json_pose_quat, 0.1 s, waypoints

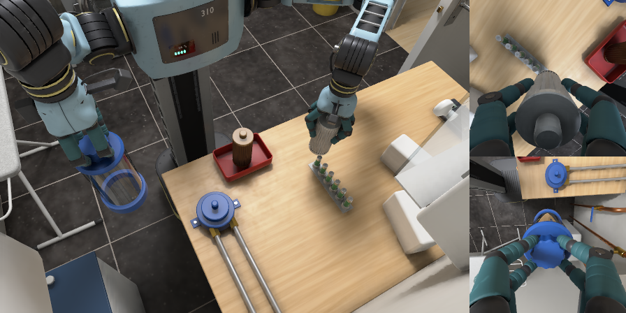R 431 -304 394, 0 0 -100, 100 -7 0, 23, tips 19 -20 130, 19 20 130, -19 22 130, -19 -20 130. L 472 187 163, 9 -11 -99, -76 -65 0, 36, tips 19 26 131, 19 -26 131, -19 -27 131, -19 27 131. Base. Camera 786 -240 830, -45 25 -86, 47 88 1
{"right": {"position": [0.431, -0.304, 0.394], "rotation": [0.001, -0.730, -0.684, 0.001], "gripper": 0.023, "thumb": [0.019, -0.020, 0.130], "index": [0.019, 0.020, 0.130], "middle": [-0.019, 0.022, 0.130], "ring": [-0.019, -0.020, 0.130]}, "left": {"position": [0.472, 0.187, 0.163], "rotation": [0.029, 0.905, -0.420, 0.064], "gripper": 0.036, "thumb": [0.019, 0.026, 0.131], "index": [0.019, -0.026, 0.131], "middle": [-0.019, -0.027, 0.131], "ring": [-0.019, 0.027, 0.131]}, "base": [0.000, 0.000, 0.000]}

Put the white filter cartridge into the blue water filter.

{"right": {"position": [0.430, -0.304, 0.394], "rotation": [0.002, -0.730, -0.684, 0.000], "gripper": 0.009, "thumb": [0.018, 0.003, 0.121], "index": [0.022, -0.017, 0.107], "middle": [-0.016, -0.016, 0.109], "ring": [-0.016, 0.019, 0.106]}, "left": {"position": [0.474, 0.092, 0.168], "rotation": [0.028, 0.907, -0.414, 0.068], "gripper": 0.022, "thumb": [0.019, 0.017, 0.129], "index": [0.019, -0.012, 0.127], "middle": [-0.019, -0.012, 0.127], "ring": [-0.019, 0.011, 0.127]}}
